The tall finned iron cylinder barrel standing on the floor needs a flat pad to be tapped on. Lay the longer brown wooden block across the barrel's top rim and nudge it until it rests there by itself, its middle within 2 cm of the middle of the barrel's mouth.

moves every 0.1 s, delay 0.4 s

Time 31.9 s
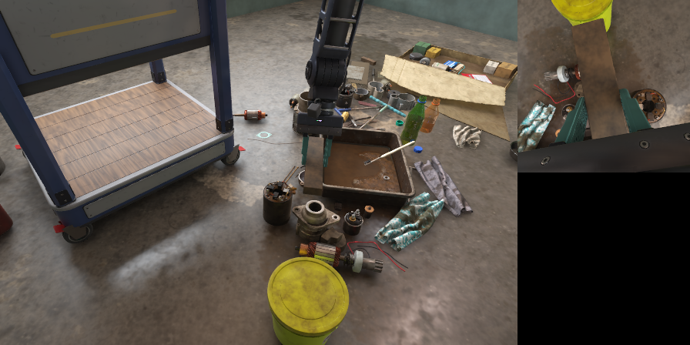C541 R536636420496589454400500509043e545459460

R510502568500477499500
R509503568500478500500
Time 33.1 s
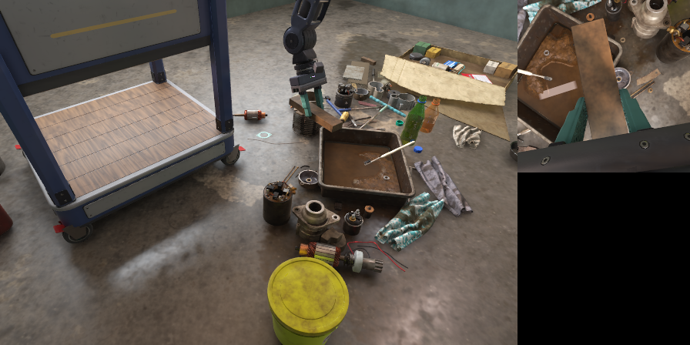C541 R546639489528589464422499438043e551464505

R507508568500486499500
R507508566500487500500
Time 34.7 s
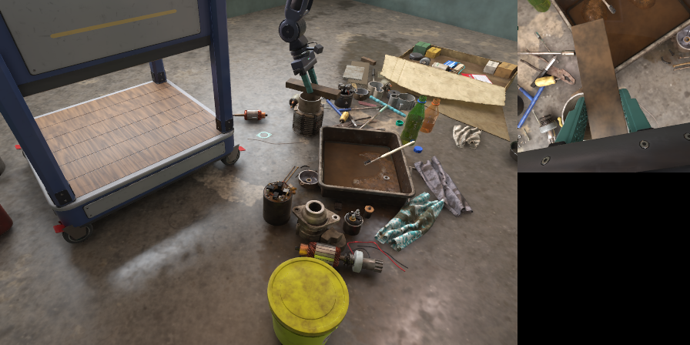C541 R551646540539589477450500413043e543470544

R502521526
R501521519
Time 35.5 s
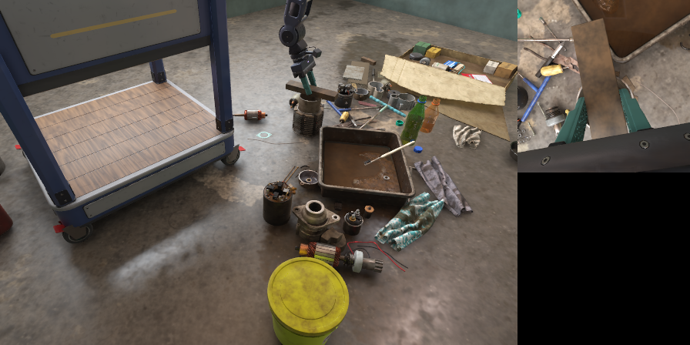C541 R552656552539589478450500413043e537480552

hold
R500501500500500500516
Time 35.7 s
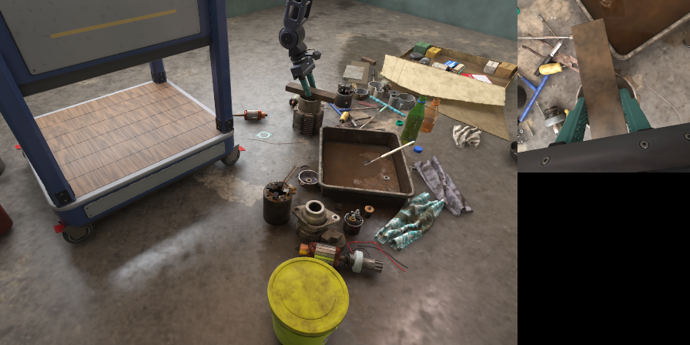C541 R552657553539589478450500413043e537480552

hold
hold
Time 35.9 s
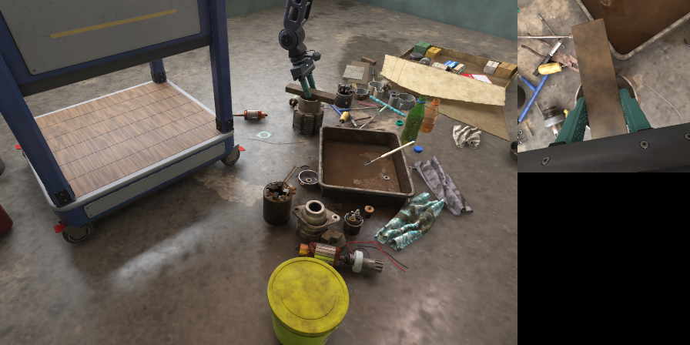C541 R552658553539589478450500413043e537481552

hold
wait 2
R500499500
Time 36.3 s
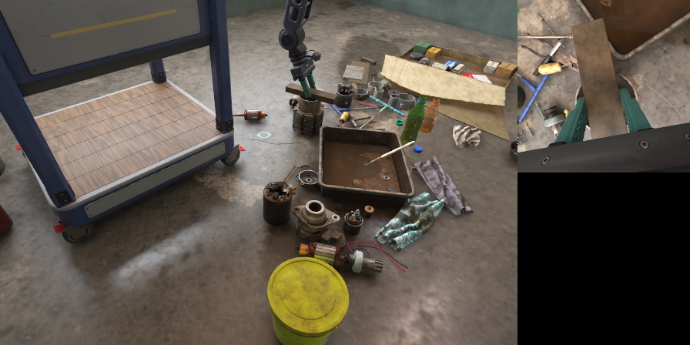C541 R552658553539589478450500413049e537481552

R499494500
R498488501
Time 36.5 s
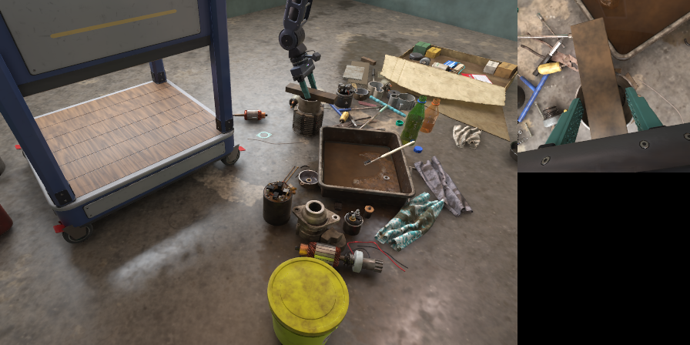C541 R552658553539589478450500413059e537481552

R496477502
R493467504500500500540
R490455507500500500540e511458503
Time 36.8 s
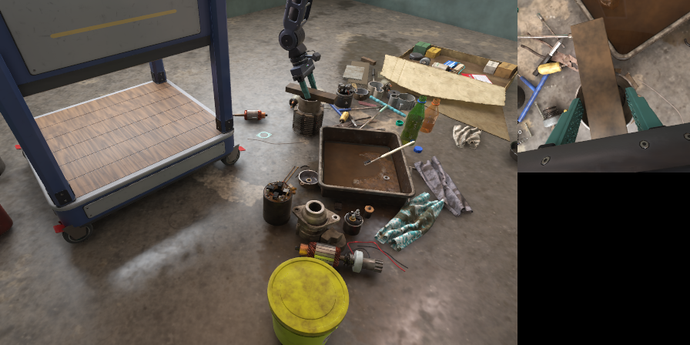C541 R552658553539589478450500413059e537481552

R485449508500500500540
R484450509500500500540
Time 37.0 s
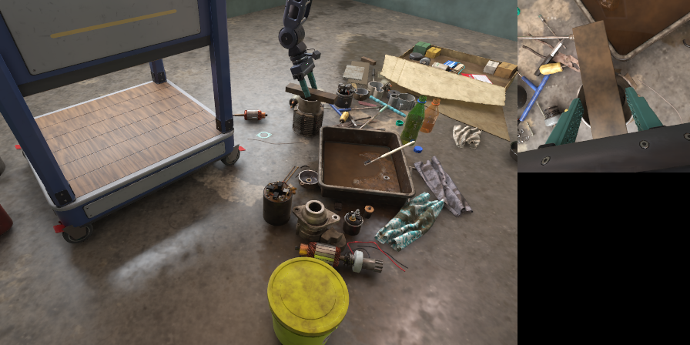C541 R552655553539589478450500413059e537478553

R484456509500500500540
R487467507500500500521
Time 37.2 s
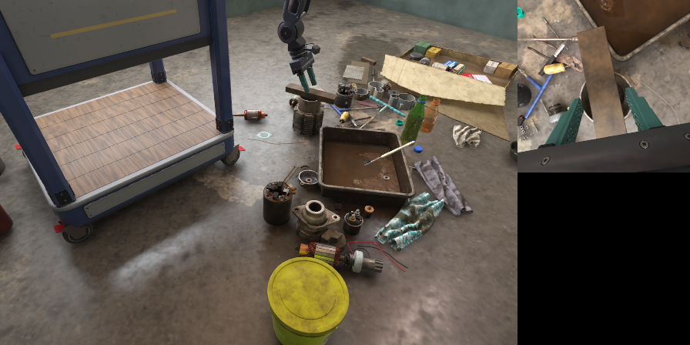C541 R551650553539589478450501413059e538475553

R490477505
R494488503
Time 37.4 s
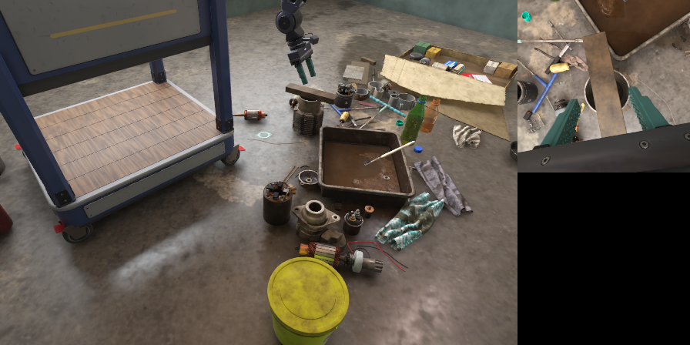C541 R548639555540589478450501413089e541463554

hold
hold
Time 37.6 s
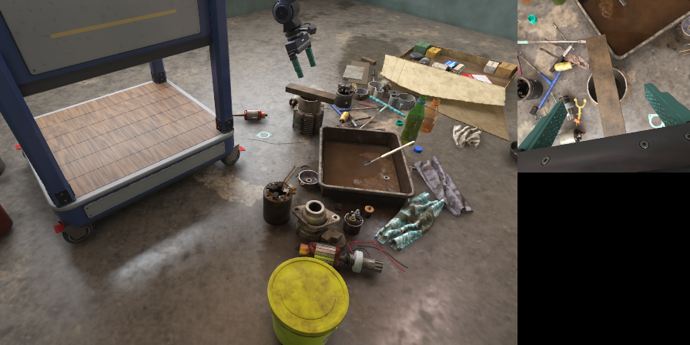C541 R545632557540589478450501413110e541457555

R500499500
hold
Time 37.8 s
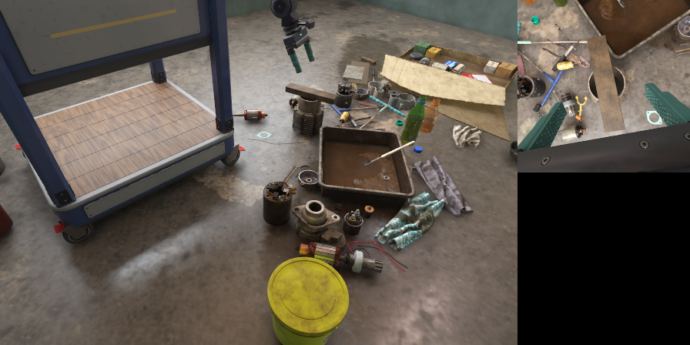C541 R544630557540589478450501413110e542455556

hold
hold
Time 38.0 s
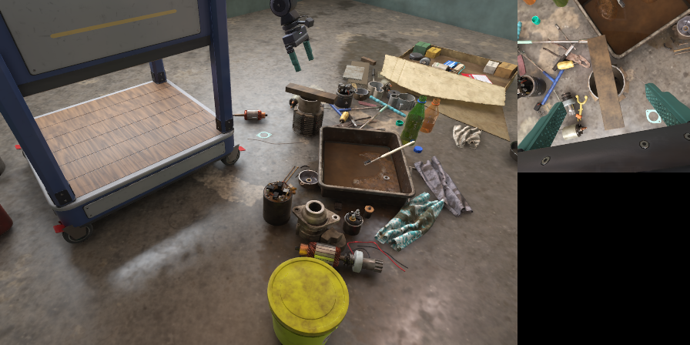C541 R544630557540589478450501413110e542455556

hold
hold
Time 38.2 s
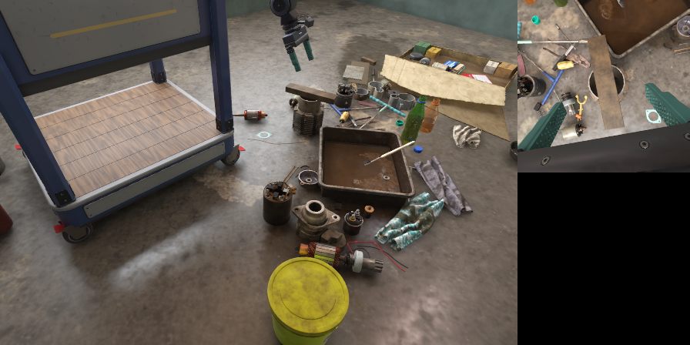C541 R544629557540589478450501413110e542454556

hold
hold
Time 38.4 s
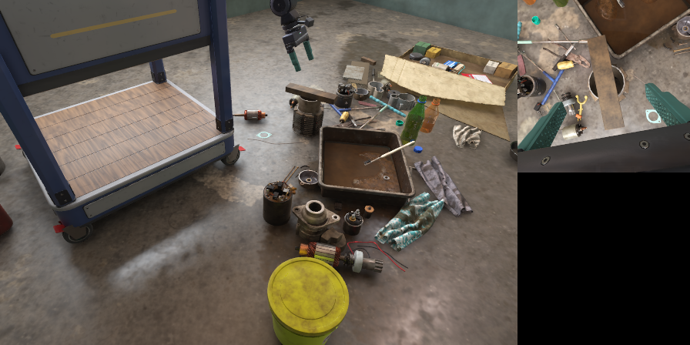C541 R544629557540589478450501413110e542454556

hold
hold
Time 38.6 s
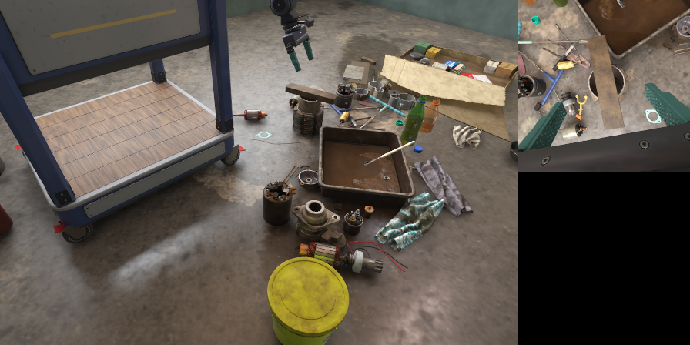C541 R544629557540589478450501413110e542454556

done
